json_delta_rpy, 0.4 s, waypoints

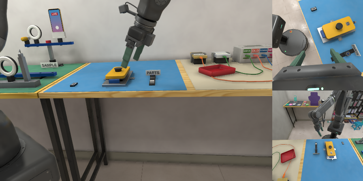R 503 -98 980, -6 45 -89, 96 26 6, 88. Camera 23 -518 1100, 72 61 -35, 63 -78 -6

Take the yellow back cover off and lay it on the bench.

{"arm": {"position": {"x": 33.5, "y": 55.0, "z": -6.6}, "rotation": {"roll": 7.0, "pitch": 2.5, "yaw": -19.4}, "grip": 0.69}}
